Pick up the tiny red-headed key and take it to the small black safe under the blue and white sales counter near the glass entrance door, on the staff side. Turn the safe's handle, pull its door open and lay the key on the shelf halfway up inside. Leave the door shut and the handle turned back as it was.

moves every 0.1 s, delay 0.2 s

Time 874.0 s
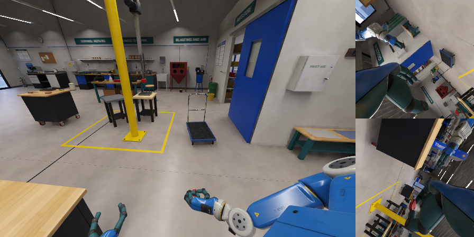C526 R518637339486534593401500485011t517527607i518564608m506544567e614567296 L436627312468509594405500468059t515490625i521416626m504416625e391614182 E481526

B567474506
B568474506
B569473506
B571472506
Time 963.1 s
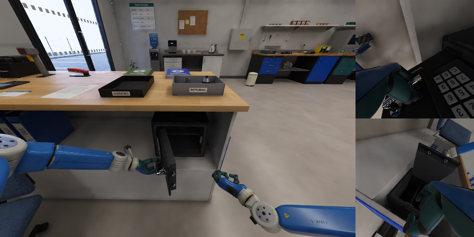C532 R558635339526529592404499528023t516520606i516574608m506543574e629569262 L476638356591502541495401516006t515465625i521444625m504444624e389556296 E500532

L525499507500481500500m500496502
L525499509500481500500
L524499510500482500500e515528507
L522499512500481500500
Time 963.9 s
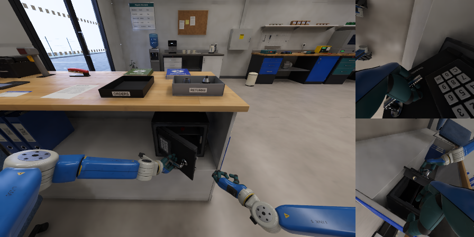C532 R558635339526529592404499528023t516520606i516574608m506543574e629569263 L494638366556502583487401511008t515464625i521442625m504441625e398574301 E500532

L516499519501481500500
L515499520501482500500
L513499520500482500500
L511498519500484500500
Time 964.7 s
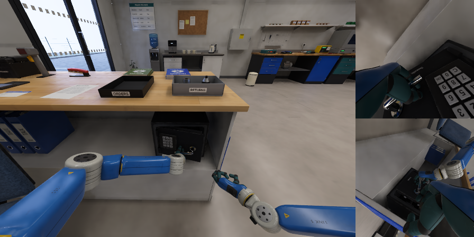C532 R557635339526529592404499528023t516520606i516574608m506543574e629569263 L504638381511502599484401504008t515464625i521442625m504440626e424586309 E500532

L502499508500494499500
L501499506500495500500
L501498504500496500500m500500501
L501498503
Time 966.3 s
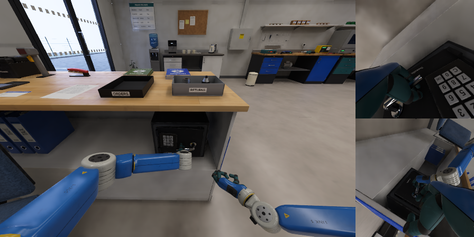C532 R557635339526529592404499528023t516520606i516574608m506543574e629569262 L505638387497502600483401501008t515465625i521442625m504442625e434588310 E500532

L500499503
L500499503
L499498503500499500500
L499498502m500498501
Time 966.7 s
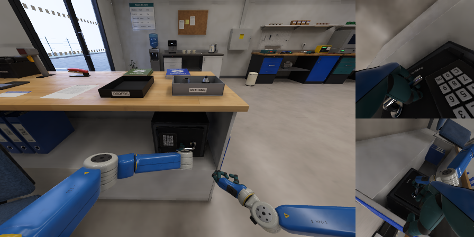C532 R557635339526529592404499528023t516520606i516574608m506543574e629569262 L505638388494502600482402501007t515465625i521442625m504443625e436588310 E500532

L499498502
L500499503
L500499503
L500499503m500497501
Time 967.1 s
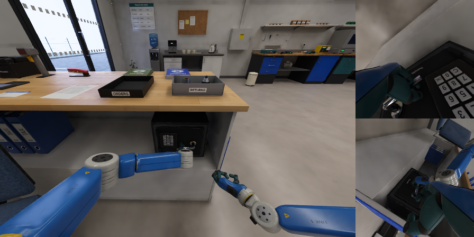C532 R557635339526529592404499528023t516520606i516574608m506543574e629569263 L505638389493502600482402501007t515465625i521442625m504443625e436588310 E500532

L499498502
L499498502m500497502
L499498502
L499499503
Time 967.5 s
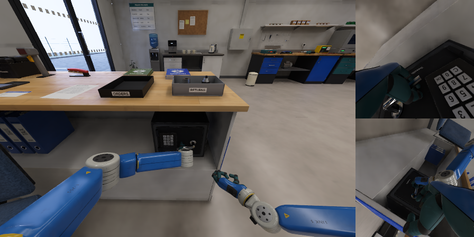C532 R557635339526529592404499528023t516520606i516574608m506543574e629569263 L505638390493502600482402501008t515465625i521442625m504442625e437588310 E500532

L499499503
L499499499
L499498499
hold
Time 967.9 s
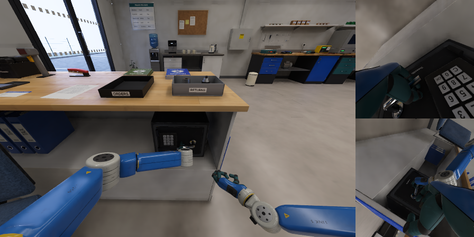C532 R557635339526529592404499528023t516520606i516574608m506543574e629569263 L505639391493502600482402501008t515465625i521442625m504442625e437588310 E500532

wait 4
Lm500499500
hold
L500499500500500499500
L501501500501500496500
L502505499501500492500
L503510499500500487500m499500500
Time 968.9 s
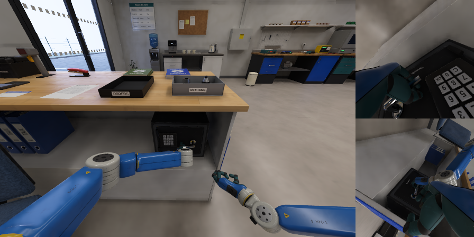C532 R557635339526529592404499528023t516520606i516574608m506543574e629569262 L505638390493502600481402501008t515465625i521442625m504441625e437588310 E500532

L505514499500500483500
L506515499500500481500
L508518498499500480500
L510521498499500480500t502489498m501500500
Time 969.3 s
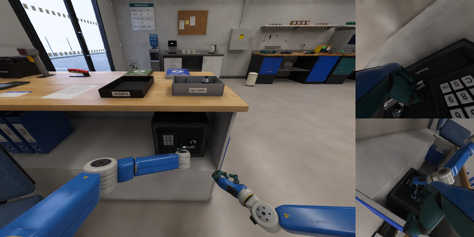C532 R557635340526529592404499528023t516520606i516574608m506543574e629569263 L507642391493502600463407500015t514472626i521442625m503442625e435592309 E500532

L512522499499500480500t503482497
L513521499500500480500t504478496
L514518498500500480500t503481496
L516516498500500480500t503478495i500505498m500503499
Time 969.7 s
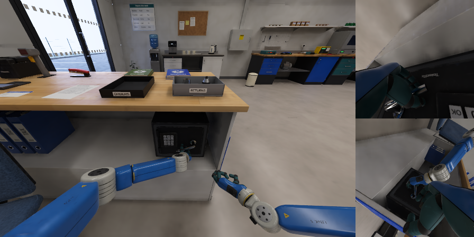C532 R558635340526529592404499528023t516520606i516574608m506543574e629569264 L511647391494505600439421501023t513480626i521442625m504441625e434599305 E500532

L516513497500501480500t503473493i500511496m500505498
L517511496500501479500t505464487i499516493m500508496
L518509495500500479500t506458483i499517492m500509496
L520508494500500480500t505465485i499510495m500506497
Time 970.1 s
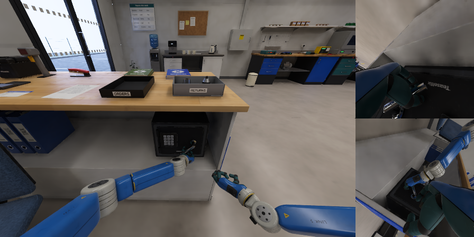C532 R558635340526529592404500528023t516520606i516574608m506543574e629569263 L514650391496507600422438501014t514474625i521447623m504444624e435607299 E500532

L521506492501500480500t504472488i500506497m500502499
L522504491501500480500t505477491i501505498m500499501
L524502491501500479500t502502502i502487505m500490505
L524500491501500479500t503503503i501487505
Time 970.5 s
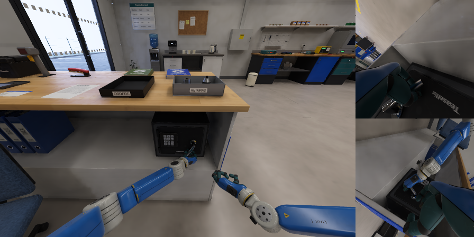C532 R558635340526529592404500528023t516520606i516574608m506543574e630569263 L519653391498509600407465501000t513463622i519454620m504452620e440616290 E500532

L523500491501500481500m500492503
L520499493501499483500t503491500i501496501
L518499494501499487500t504483498
L515499494501499491500t506478497
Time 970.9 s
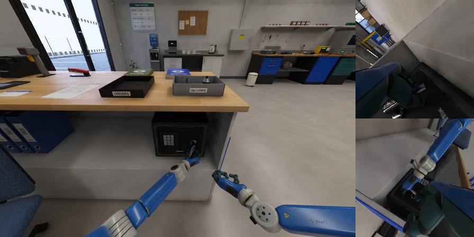C532 R558635340526529592404500528023t516520606i516574608m506543574e630569263 L525653390501509600400491502023t512480626i521442625m504442625e452624280 E500532

L513498494501499495500t507474496e516500493
L512498495500499496500t507472495
L512498495t508471494
L513497495501499497500t507472493
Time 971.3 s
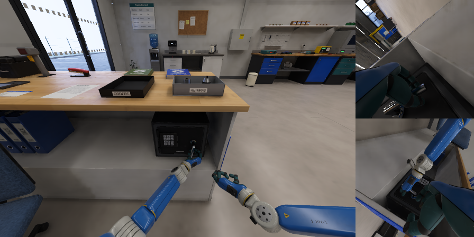C532 R558635340526529592404500528023t516520606i516574608m506543574e630569263 L527654390502509600400501502021t512477626i521442625m504442625e459625276 E500532

L513497494t507473493
L513497494501499497500t507475493
L513497494t507475493
Lt507475492e510500496
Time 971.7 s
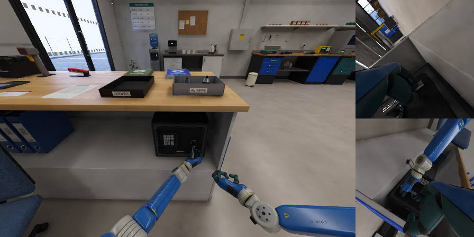C532 R558635339526529592404500528023t516520606i516574608m506543574e630569263 L528654390502509600400504502012t514468625i521442625m504441625e461624276 E500532

Lt507474492
hold
Lt507473491
hold
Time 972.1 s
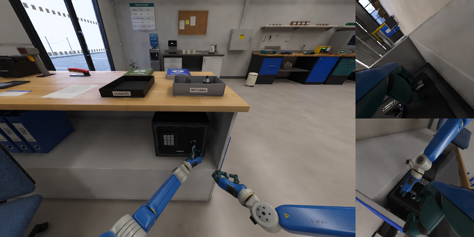C532 R558635340526529592404500528023t516520606i516574608m506543574e630569263 L528653390502509600400505502011t514468625i521442625m504442625e460624277 E500532

Lt507473491
hold
Lt507473490
Lt507474491i500498500m500498500
L514497493t507487494i500486500m500484500
L513497492t507498497i500479501m500475500
L511497490501499501500t506501497i500483500m500475499
L507498489501498502500t505501498m500490500
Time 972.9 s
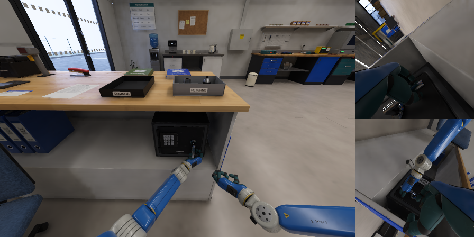C532 R558635340527529592404500528023t516520606i516574608m506543574e630569263 L528653390503509600400505502019t516468624i521434625m504433625e460624277 E500532

L503498489501498502500t503500498m500501500
L502497492501498502500t501500499
L501497495t500501500
Lt498502501
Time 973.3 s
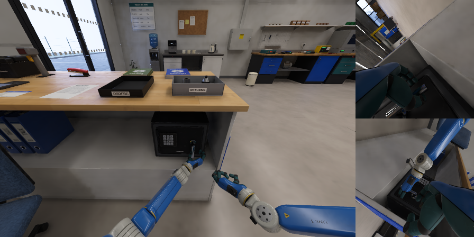C532 R558635339526529592404499528023t516520606i516574608m506543574e629569262 L528653387502509600400502502042t520477623i521421625m504419625e459625274 E500532

Lt498503501
Lt497503501
L500498496t497503500
L499498492t497503500
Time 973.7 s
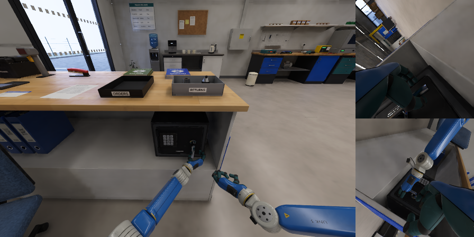C532 R557635339526529592404499528023t516520606i516574608m506543574e629569262 L528653387501508600400501501046t519481624i521421625m504420625e459626273 E500532

L498498485t497502500
L497499477t498502500
L497498470
L496498466
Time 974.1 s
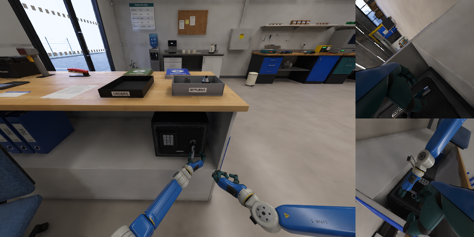C532 R557635339526529592404499528023t516520606i516574608m506543574e629569263 L528653383501508600400501501050t515486624i521421625m504420625e458628270 E500532

L493495465
L489493463
L485490461
L482488460
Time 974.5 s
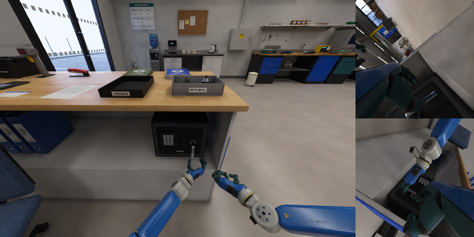C532 R557635339526529592404499528023t516520606i516574608m506543574e629569263 L526652369501508600400501501050t515486624i521421625m504420625e452633259 E500532

L482487461
L482487462
L486489469
L489492478
